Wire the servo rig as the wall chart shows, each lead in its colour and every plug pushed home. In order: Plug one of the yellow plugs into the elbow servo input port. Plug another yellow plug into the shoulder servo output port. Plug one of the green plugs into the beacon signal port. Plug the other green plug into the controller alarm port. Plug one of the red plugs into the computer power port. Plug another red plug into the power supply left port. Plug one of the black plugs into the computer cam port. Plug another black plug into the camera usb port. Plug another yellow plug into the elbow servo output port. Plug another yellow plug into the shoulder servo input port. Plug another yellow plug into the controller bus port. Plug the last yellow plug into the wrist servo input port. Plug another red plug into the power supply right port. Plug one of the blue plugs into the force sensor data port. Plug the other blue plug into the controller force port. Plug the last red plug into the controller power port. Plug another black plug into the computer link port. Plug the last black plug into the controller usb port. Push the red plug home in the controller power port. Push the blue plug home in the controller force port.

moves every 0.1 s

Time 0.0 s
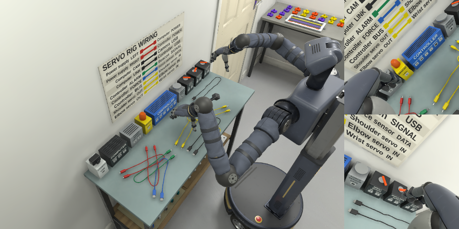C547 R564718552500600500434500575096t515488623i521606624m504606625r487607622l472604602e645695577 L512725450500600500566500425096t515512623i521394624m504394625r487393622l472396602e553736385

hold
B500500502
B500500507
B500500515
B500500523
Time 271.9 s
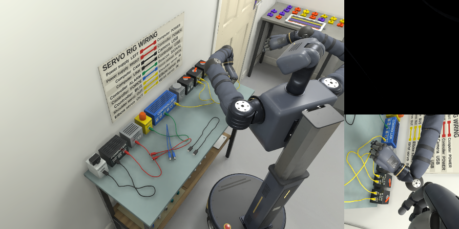C547 R636708576481574564404500472017t515525624i515569625m506543574r490540566l478539560e737693526 L575756547463587467436502577001t515465624i517443625m507455563r490457556l478458551e548696516

L468502516499528500500e533486505
L468499517500529501500e532484504
L467498516500530501500e520490502
L466502516500530500500e504498501
L464505517500530500500e492500499
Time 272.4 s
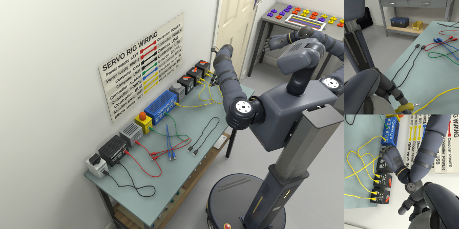C547 R636708576481574564404500472017t515525624i515569625m506543574r490540566l478539560e737693526 L556756557451586491485502599001t516465624i517443625m507455563r490457556l478458551e559691517

L464510515500530501500e482501497
L468515513500530501500e476506497
L473523510500530500500e472509495
L477529507500529500500e473509494
L482529505501527500500e478505495
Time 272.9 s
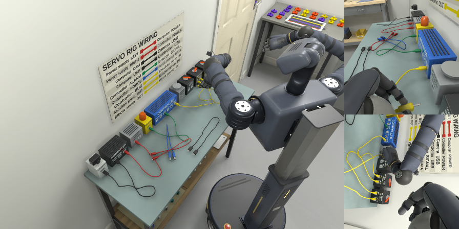C547 R636708576481574564404500472017t515525624i515569625m506543574r490540566l478539560e737693526 L541767563453586518540503592001t516465624i517443625m507455563r490457556l478458551e547694515

L486528504501523500500e483504495
L488528505500515500500e489514497
L488528506500508500500e495523499
L488522507t504479492i503521491m500500499r500500499e498521499
L489513507t504478491i503521490e500514499
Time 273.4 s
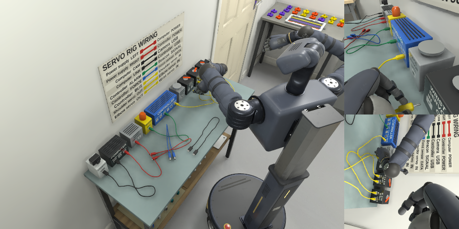C547 R636708576481574564404500472017t515525624i515569625m506543574r490540566l478539560e737693526 L534781567457586527557503582001t516465624i518443625m507455563r490457556l478458551e542702514

L493507504t504479492i503520491e500508499
Lt502487496i499513495r500499499e499505500
Lt502489496i500511495
Li502511496
Lt502488496
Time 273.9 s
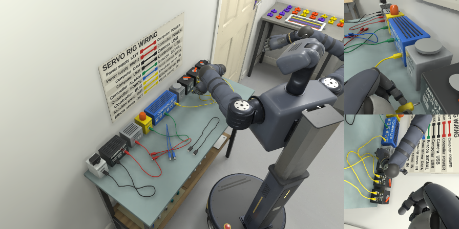C547 R636708576481574564404500472017t515525624i515569625m506543574r490540566l478539560e737693526 L533782568457586527557503582002t517465624i516442625m507455562r490456555l478458551e542705513

hold
L500500500500501500500
L500500501499503498500
L499499501498504497500
L498499502
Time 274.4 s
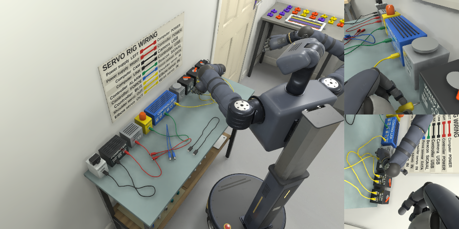C547 R636708576481574564404500472017t515525624i515569625m506543574r490540566l478539560e737693526 L533782568460588527561503580002t517465624i516442625m507455562r490456555l478458551e541704513

L497500502
hold
hold
hold
L500500499499502499500
L500500498499504499500t500488496
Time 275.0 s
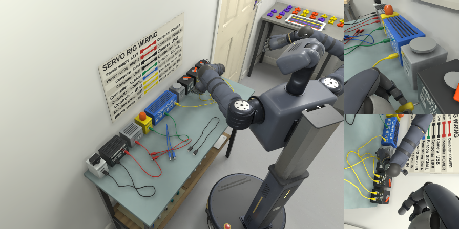C547 R636708576481574564404500472017t515525624i515569625m506543574r490540566l478539560e737693526 L532782569461588527562503579002t517465624i516442625m507455562r490456555l478458551e540704513

L499500500
L497500502
L497500503500498500500
L497499503500496500500
L497500503
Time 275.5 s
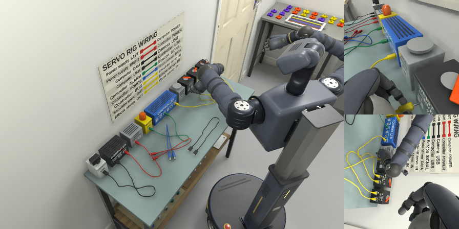C547 R636708576481574564404500472017t515525624i515569625m506543574r490540566l478539560e737693526 L531782570461588527561503579002t516465624i516442625m507455562r490456555l478458551e541704513

L496500503500498500500
L496500503500498500500
L496500504500496500500
L495500505500495500500t502486495i503515494m500500501
L494500505500495500500t502483494i503518493
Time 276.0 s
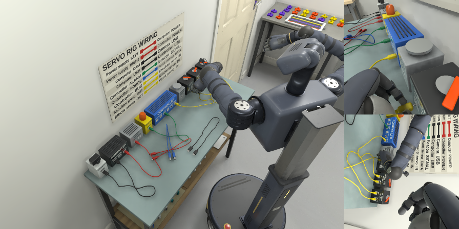C547 R636708576481574564404500472017t515525624i515569625m506543574r490540566l478539560e737693526 L529782571460589524556503583002t515465623i516442625m507455562r490456555l478458551e544707514

L494500505t503480492i504521491
L493500505t504477491i504524489
L492501505t505475489i505527487
L492501505t506474489i506528486
L492501505
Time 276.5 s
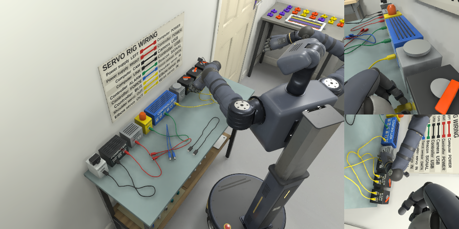C547 R636708575481574564404500472017t515525624i515569625m506543574r490540566l478539560e737693526 L528782572460589522554503584000t514464623i516442625m507455563r490456555l478458551e546708514

L493500505
hold
hold
L495501502501504501500
L497501499501508501500
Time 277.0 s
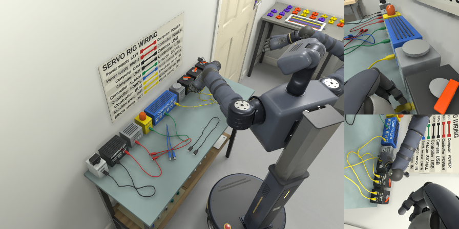C547 R636708575481574564404500472017t515525624i515569625m506543574r490540566l478539560e737693526 L528782572460589523556503583000t514464623i516442625m507455563r490456555l478458551e545708514

L499501498501508500500
L500500497501507500500
L501500498500504500500
Lt504476490i505524489
Lt503484494i503516493m500500499
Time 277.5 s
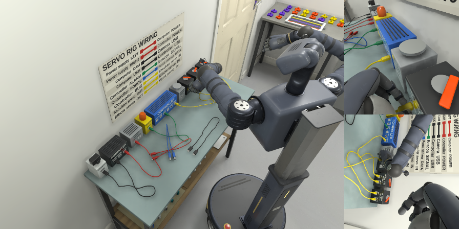C547 R636708576481574564404500472017t515525624i515569625m506543574r490540566l478539560e737693526 L528782572462588528563503577001t517464624i516443625m507455563r490456555l478458551e540704513

Lt502489496i502511496
R498500499t500503500i500497500 Lt501492497i501509497
R488500499500499500500t501506499i501494499m500500499 L499500500t500497499i500503499m500500501
R478503499500497500500t500503500i500497500m501500500 Lt499500500i500499500m500500501
R471516499500494500500t500507498i500493498m500500499r500500499l501500499 Lt500501500i500498500
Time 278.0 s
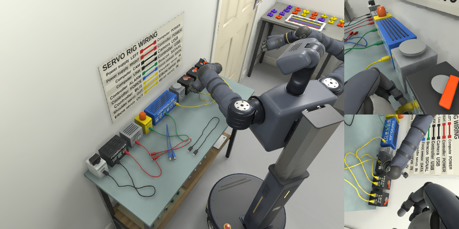C547 R631708575480574564405500470011t515529624i516565625m506543574r490540566l478539560e734693529 L528782571462588528563503577003t517466624i516442625m507455563r490456555l478458551e540704513

R468529498500491500500t499498500i499501500m500500501r500500501l501500500 L500498500t500502500i500497500
R470537498500490500500t500498501 L504489496t500502500i499497500
R473541499500490500500r500500501e484512514 L509478493500501500500t500502500
R474542498500490500500e485513513 L507469491500507500500m500501502r500501501l500501501e480475494
R475542498501490501500e484516512 L502465490500514500500t499502500i500499500m500499504r500503503e473468488
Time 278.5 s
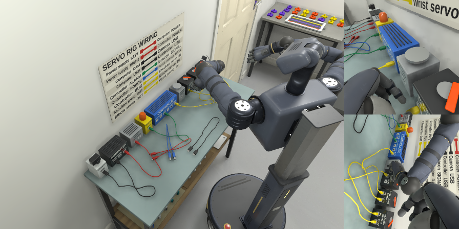C547 R615728575469575559411500454012t515527625i515565625m506543575r490540566l479539560e725699538 L531774569464588529567503574008t516469624i515438625m507455563r490457555l478458551e535697511

R475542498501490501500 L497460487500520500500i500499500m500500505r500501505l501502505
R474542498500490500500 L495455484500525500500i500499500m500503505r500503505l501501504
R474542499500489500500 L494452481500529500500i500499500m499502506r500501506l501501506
R475542499500489500500 L494451480499530500500r500501505
R475542498500490500500 L494451480499529500500m499499504l500501504
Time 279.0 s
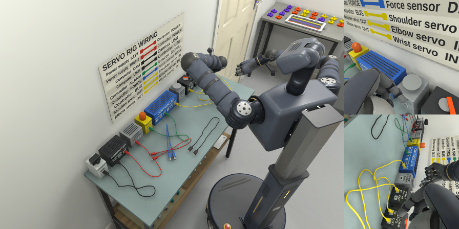C547 R600752574458575552423500437012t515527625i515565625m506543575r490540566l479539560e713711544 L529749561482588544594503534009t516470624i515436625m506457571r490460564l479460557e516673495

R474542498500490500500e474522508 L495451481499529500500m500500502r500500502l500500502
R472540499501490500500 L495451482500529500500m500500502l500500501
R470536499501491500500 L494450482500529500500r500500501
R468523498500493500500 L494450482500530500500e472489434
R469509499500495500500 L494451482500530500500
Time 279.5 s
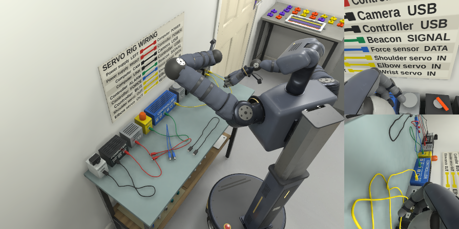C547 R583772573450575544435500424012t515527625i515565625m506543575r490540566l479539560e696723548 L527721551508588546597503478009t516470624i515436625m506457574r490460566l478461559e499661463

R481502499500497500500 L494451482499529500500
L494453482499529500500
L494461479500527500500
L494472476500522500500
L494486477500514500500
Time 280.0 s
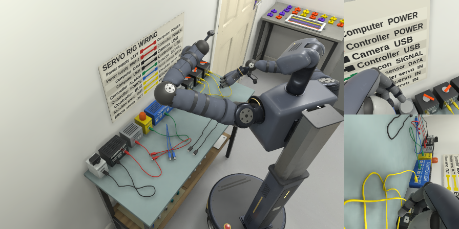C547 R579773573448575542437500422012t515527625i515565625m506543575r490540566l479539560e691725549 L524698539529588537575503433009t516470624i515436625m506457574r490460566l478461559e490669434

L495496481500507500500
L498500490500503500500
hold
hold
L500500500
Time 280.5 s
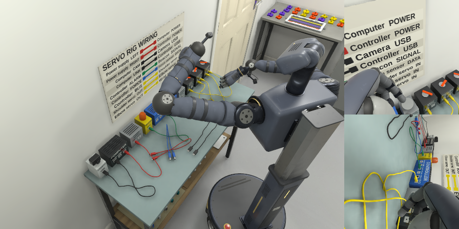C547 R579773573448575542437500423012t515527625i515565625m506543575r490540566l479539560e691725549 L523697534532588535570503428009t516470624i515436625m506457574r490460566l478461559e489674429

hold
B500500504
B500500512
B500500521
R499500499 B500500529
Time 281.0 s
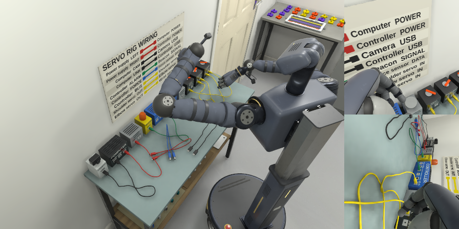C547 R574773571447575540439500420012t515527625i515565625m506543575r490540566l479539560e687725551 L520697530530588536572503431009t516470624i515436625m506457574r490460566l478461559e489674424

B500500537
R499500499 L499500499 B500500545
B500500551
L500500499 B500500557
R499500499 L500500499 B500500563
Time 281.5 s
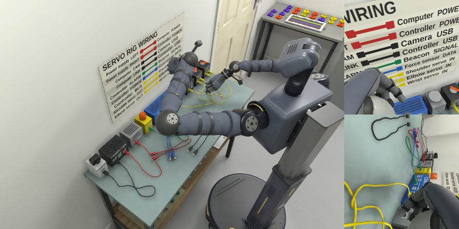C547 R551773559441575530454500411012t515527625i515565625m506543575r490540566l479539560e666725560 L505698510524588541583503445009t516470624i515436625m506457574r490460566l478461559e493674400

B500500569
L500500498 B500500573
B500500576
B500500578
L500499500 B500500580
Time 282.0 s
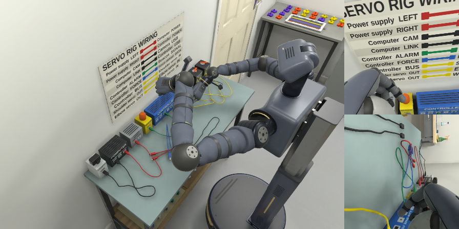C547 R520773533435575513481500402012t515527625i515565625m506543575r490540566l479539560e630725566 L490698472511588546595503470009t516470624i515436625m506457574r490460566l478461559e510674364

B500500581
B500500581
B500500580
B500500578
B500500576
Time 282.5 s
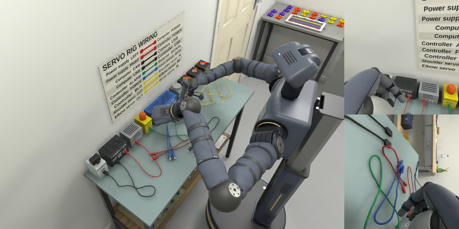C547 R496773496434575492512500401012t515527625i515565625m506543575r490540566l479539560e590725561 L486697429497588547600503501009t516470624i515436625m506457574r490460566l478461559e538674332

B500500572
B500500567
B500500562
B500500557
L500500501 B500500550
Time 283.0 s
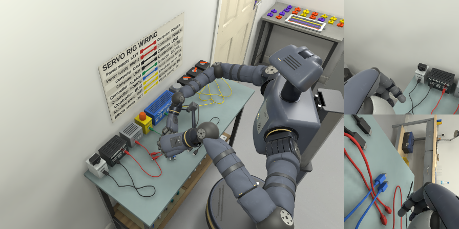C547 R485773461438575476537500407012t515527625i515565625m506543575r490540566l479539560e561725548 L492697394485588545596503526009t516470624i515436625m506457574r490460566l478461559e567674313

B500500543
R500500501 B500500535
R500500502 L500500502 B500500527
B500500519
B500500511
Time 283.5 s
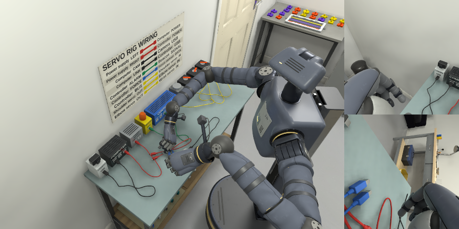C547 R483773443441575468548500412012t515527625i515565625m506543575r490540566l479539560e548725539 L499698378480588542592503538009t516470624i515436625m506457574r490460566l478461559e583674306

R500500501
L500500501
hold
hold
hold
